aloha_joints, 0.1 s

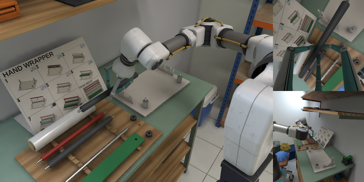R joints 80 23 -86 122 55 -96 -91, 557 51 1005, 43 5 -90, -89 -10 -44, 31, tips 0 -21 198, 20 12 200, -20 11 199. Torso joints 389. Base. Camera -79 510 1616, 57 -54 -62, -68 -73 1
[1.399, 0.402, -1.493, 2.131, 0.963, -1.669, -1.590, 0.18, 0.000, -0.021, 0.198, 0.020, 0.012, 0.200, -0.020, 0.011, 0.199, 0.389, 0.000, 0.000, 0.000]

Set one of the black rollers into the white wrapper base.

[1.392, 0.566, -1.477, 2.146, 0.944, -1.591, -1.708, 0.10, 0.000, -0.007, 0.194, 0.011, 0.000, 0.196, -0.012, 0.001, 0.196, 0.389, 0.000, 0.000, 0.000]
